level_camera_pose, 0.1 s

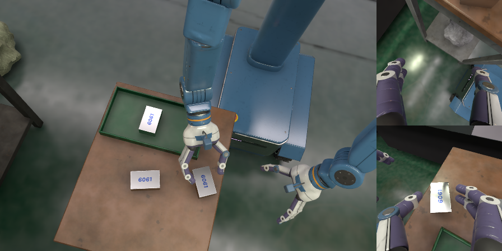R 113 794 194, 18 67 -72, -97 -1 -24, 65, tips 0 -42 145, 12 40 147, -12 40 146. L 313 839 152, -41 91 -9, -28 -4 96, 126, tips 0 75 145, 12 -74 147, -12 -74 147. Camera 864, 8 92 38, 100 -8 0
R528698299518567428403499476065t500500500i500500500m500500500 L578710288459591491472496596126t500500500i500500500m500500500

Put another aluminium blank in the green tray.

R529705297519567428403500475065t500499500
